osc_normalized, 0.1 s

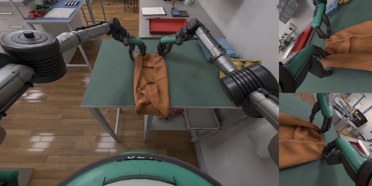R 675 -140 918, 5 7 -100, 59 80 9, 0, tips 16 44 122, 21 58 125, 5 60 124, -12 54 122, -28 56 109. L 664 10 917, 4 -7 -100, -49 87 -8, 56, tips 15 -11 125, 21 -82 125, 4 -82 125, -12 -82 121, -28 -84 110. Base. Head 0 52. Camera 102 0 1348, 56 0 -83, 0 -100 0

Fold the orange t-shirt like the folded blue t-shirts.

[0.000, 0.000, 0.000, 0.000, 0.000, 0.000, 1.00, 0.000, 0.000, 0.000, 0.000, 0.000, 0.000, 0.000, 0.000, 0.000, 0.000, 0.000, 0.000, 0.000, 0.000, 0.000, 0.000, 0.000, 0.000, 0.000, 0.000, 0.000, 0.15, 0.006, -0.031, -0.006, 0.000, 0.013, 0.000, 0.000, 0.007, 0.000, 0.000, 0.000, 0.000, 0.000, 0.000, 0.000, 0.000, 0.000, 0.000, 0.000, 0.000]
